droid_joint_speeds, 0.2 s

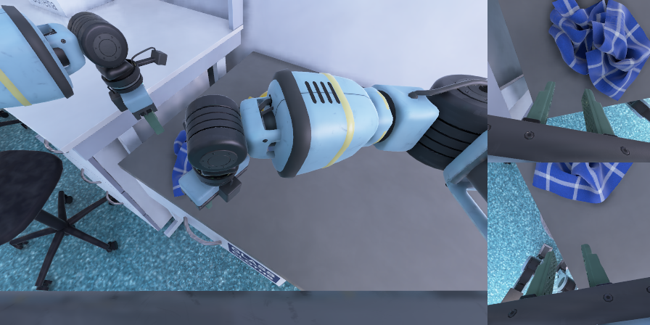R joints 113 9 -90 109 76 -86 54, 402 57 864, 11 11 -99, 72 -70 1, 36. L joints 122 40 -96 86 93 -78 -12, 595 222 879, 8 -11 -99, -85 -53 -1, 39. Torso joints 371. Base. Head 0 54. Camera 199 0 1262, 58 0 -81, 0 -100 0

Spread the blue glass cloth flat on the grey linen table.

[-0.06, -0.24, -0.01, -0.34, -0.15, 0.02, 0.36, 0.67, -0.06, -0.37, 0.04, -0.49, -0.04, 0.04, 0.49, 0.65, -0.001, 0.000, 0.000, 0.00, 0.00, 0.00]
